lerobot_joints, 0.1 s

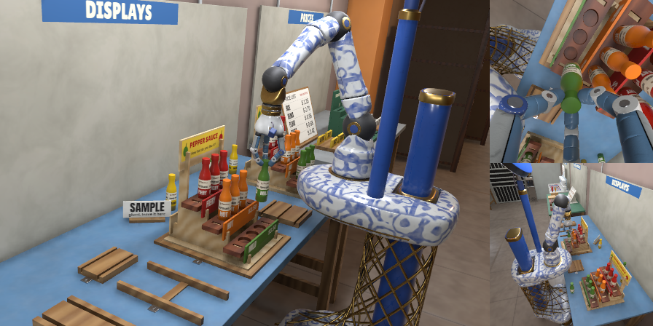R joints 4 19 70 120 -22 56 78, 255 300 278, 1 -1 -100, 100 1 1, 18, tips 0 -18 146, 15 9 146, -14 8 145. Torso joints 592. Base. Camera -299 1527 715, 43 -84 -32, -87 -48 9
{"j1.pos": 3.6, "j2.pos": 18.8, "j3.pos": 70.1, "j4.pos": 120.3, "j5.pos": -22.3, "j6.pos": 55.5, "j7.pos": 77.8, "grip.pos": 13, "thumb_x.pos": 0.0, "thumb_y.pos": -17.6, "thumb_z.pos": 145.8, "index_x.pos": 14.7, "index_y.pos": 8.5, "index_z.pos": 145.5, "middle_x.pos": -14.3, "middle_y.pos": 8.4, "middle_z.pos": 145.4, "t1.pos": 592.2, "forward.pos": 0.0, "left.pos": 0.0, "turn_left.pos": 0.0}

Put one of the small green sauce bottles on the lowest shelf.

{"j1.pos": -11.6, "j2.pos": 26.6, "j3.pos": 62.1, "j4.pos": 113.7, "j5.pos": -28.4, "j6.pos": 56.4, "j7.pos": 86.8, "grip.pos": 2, "thumb_x.pos": 0.0, "thumb_y.pos": -6.4, "thumb_z.pos": 140.8, "index_x.pos": 0.3, "index_y.pos": 0.5, "index_z.pos": 138.0, "middle_x.pos": -1.2, "middle_y.pos": -0.4, "middle_z.pos": 137.4, "t1.pos": 592.3, "forward.pos": 0.1, "left.pos": -0.2, "turn_left.pos": 0.0}
